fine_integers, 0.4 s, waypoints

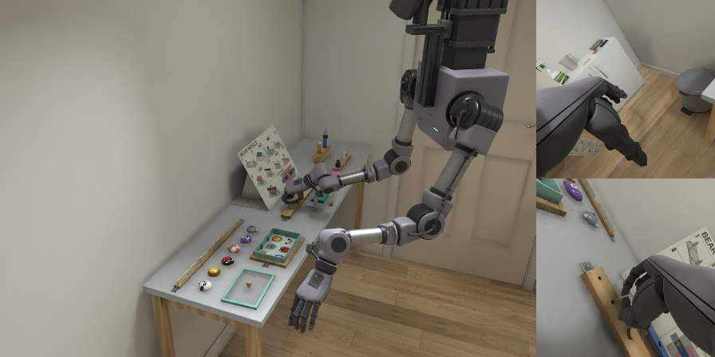R 506 -377 39, 15 -29 -94, 98 -9 19, 0, tips 15 36 108, 21 51 109, 5 44 65, -12 42 57, -27 39 53. L 590 425 118, 2 0 -100, -74 -67 -1, 96, tips 15 12 123, 26 -105 124, 5 -106 125, -16 -106 122, -40 -102 103. Base. Camera 812 1446 1048, -10 -90 -43, -99 12 -2
50561,-37747,3858,21045,18650,-1157,0,1509,3587,10779,2124,5142,10941,500,4358,6481,-1164,4169,5695,-2741,3875,5289,59036,42490,11754,-28646,12767,-235,9600,1502,1197,12309,2592,-10542,12444,500,-10618,12530,-1612,-10634,12168,-3972,-10202,10318,0,0,0

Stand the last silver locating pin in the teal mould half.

45259,-39768,8003,20743,18974,869,45,1628,4077,10555,2131,4707,10717,500,4458,6281,-1164,4269,5595,-2741,3975,5089,59038,42489,11755,-28644,12765,-235,9600,1500,1195,12310,2592,-10540,12445,500,-10616,12531,-1612,-10634,12168,-3972,-10201,10319,5,5,-1
